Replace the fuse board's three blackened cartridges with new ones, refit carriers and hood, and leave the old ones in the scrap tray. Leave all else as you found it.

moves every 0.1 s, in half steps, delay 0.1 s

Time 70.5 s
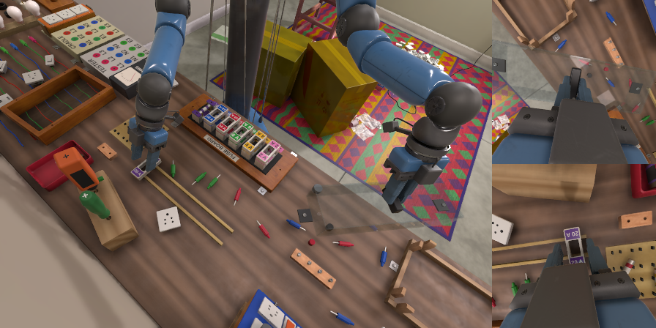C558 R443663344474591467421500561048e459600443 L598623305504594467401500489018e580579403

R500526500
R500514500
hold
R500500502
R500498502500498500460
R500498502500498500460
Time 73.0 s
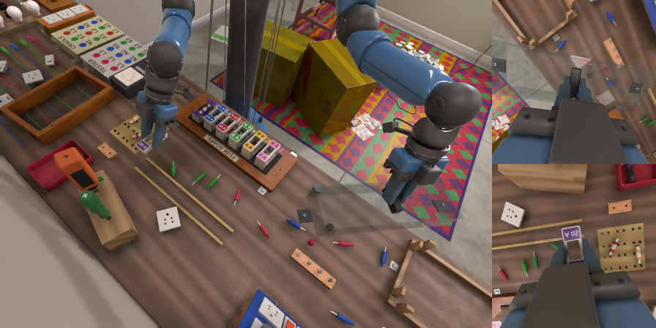C558 R453645357474590466421500561033e462606456 L598623305504594467401500489018e580579403

R562492591
R562494589
R560492589
R560492591500502500500
R562494591
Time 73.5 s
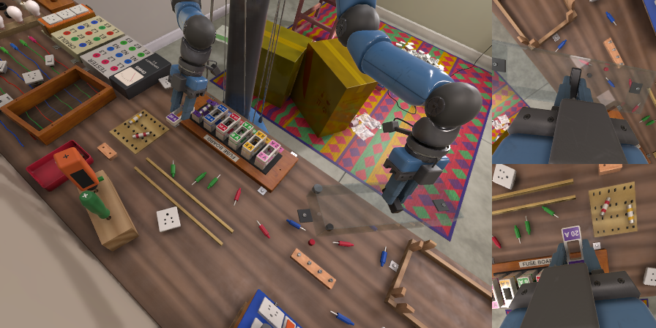C558 R470642382474590466422500562033e463612475 L598623305504594467401500489018e580579403

R561496587
R550514574502502498500
R538534558
R522540531
R507536511500500500500
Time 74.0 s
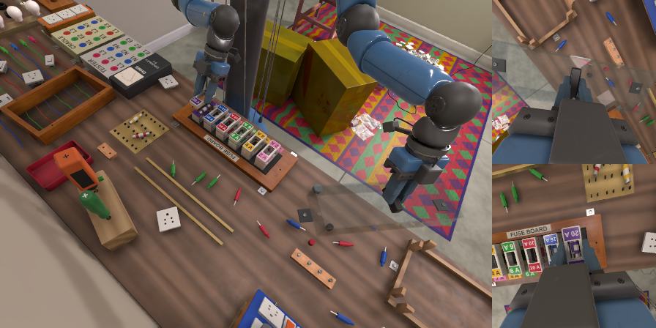C558 R482648399473591467422500563033e461613486 L598623306504594467401500489018e580579403

R500520502
R500506502
hold
hold
hold
R498504500
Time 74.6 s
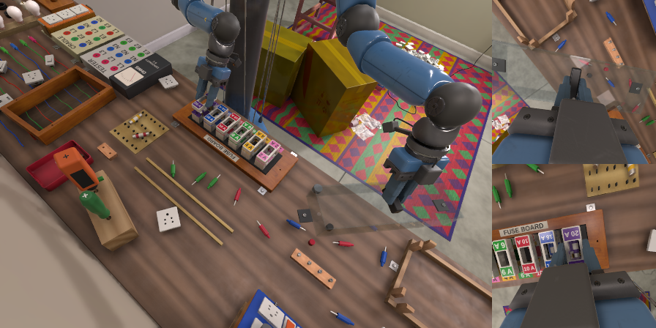C558 R482650399473591467422500563033e460613487 L598623305504594467401500489018e580579403

R498510500
R498512500
R498512502
R500516502
R500520502
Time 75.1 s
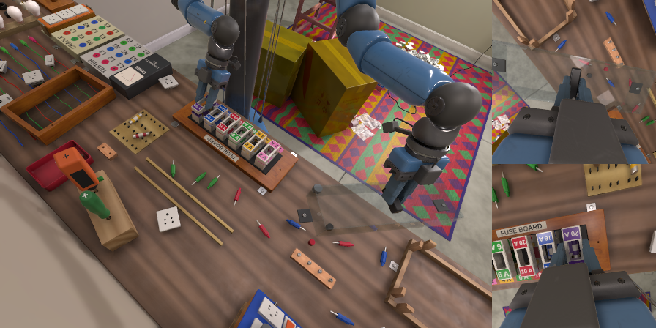C558 R482653398473591467422500563033e460613487 L598623305504594467401500489018e580579403

R500524502
R500528502
hold
hold
R500514502
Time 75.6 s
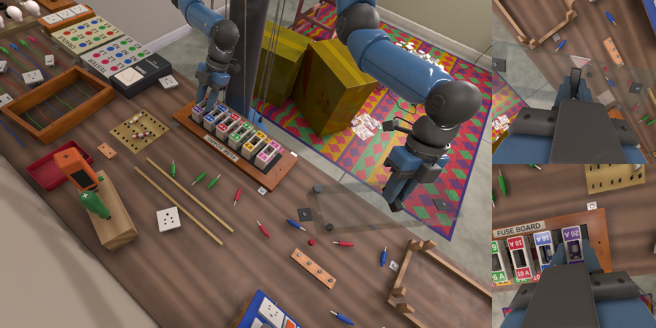C558 R482655398473590466422500563033e460613487 L598622306504594466401500489018e579579403

R500508502
R500502502
R500498502
hold
hold
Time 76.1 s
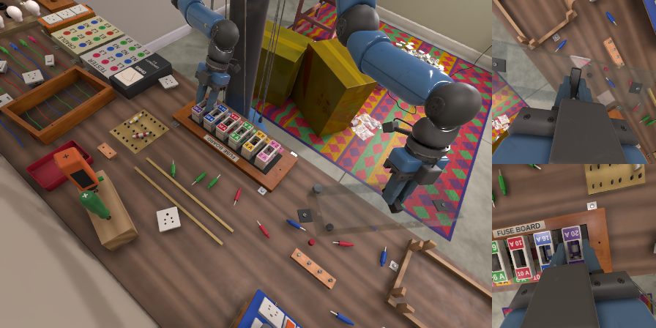C558 R482655398473590467422500563033e460613488 L598623305504594467401500489018e580579403

hold
R500498502502500498500
R500496502
hold
hold
R500498502500500500510
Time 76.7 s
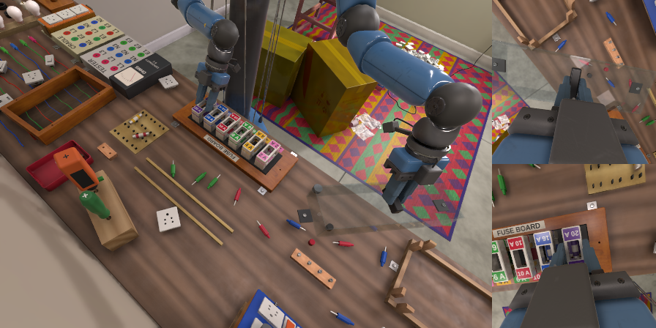C558 R482655398474591467422500563033e460613488 L598623305504594467401500489018e580579403

R500498502500500500508
hold
hold
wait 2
R498496500
R498482500
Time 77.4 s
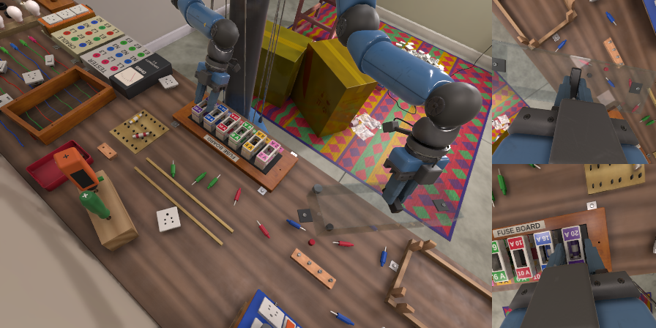C558 R482655399474591467422500563041e460613488 L598623305504594467401500489018e580579403

R500466502
R500452502
R505444497
R527452478
R554466457500500500503
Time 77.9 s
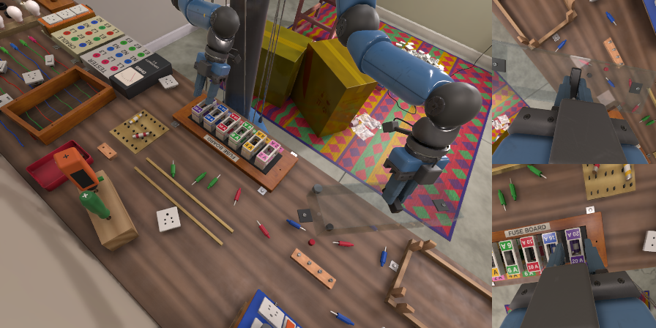C558 R483644397474591467422500563041e463613483 L598623305504594467401500489018e580579403

R570482445
R575496442
R564514448500500502500
R548528462
R525532481
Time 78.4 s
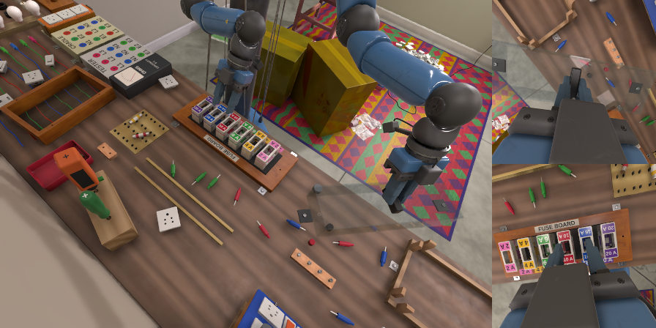C558 R501643383473590468423499563044e474609466 L598623305504594467401500489018e580579403

R509528495
R500518502
hold
hold
hold
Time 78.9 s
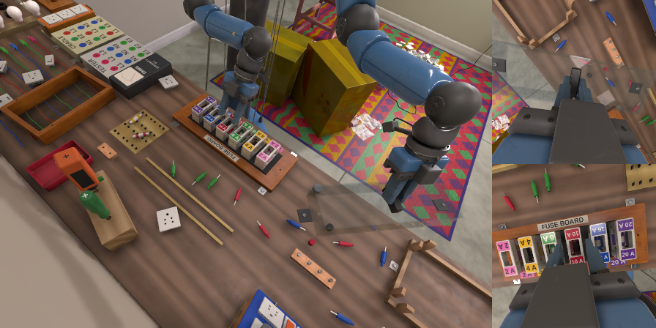C558 R503648381473591467422500563044e475608466 L598623305504594467401500489018e580579403

hold
hold
hold
R500514502
R500528500
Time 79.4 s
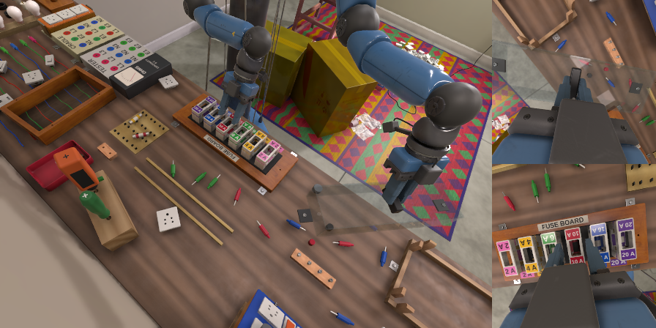C558 R503649381473591467422500563044e475608466 L598623305504594467401500489018e580579403

R500532500
R500528500
R500516502
hold
hold
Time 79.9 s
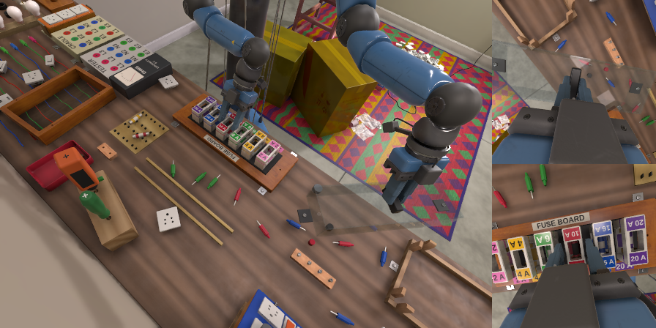C558 R503655381473591467422500563044e474609467 L598623305504594467401500489018e580579403

R500498500500500500460
R500500500500500500460
R500500502500500500460
R500498502500500500461
hold
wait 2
